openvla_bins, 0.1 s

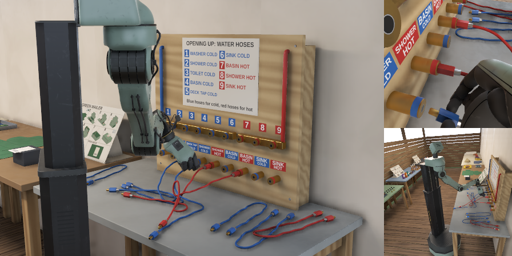R -10 171 2101, 19 72 66, 66 40 -63, 3, tips 21 41 128, 24 73 131, 8 54 75, -14 52 67. Base. Camera 683, -1 -98 -20

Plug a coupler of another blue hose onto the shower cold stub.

130 128 130 128 128 128 0 128 128 128 128 128 128 128 128 128 128 128 128 128 128 128
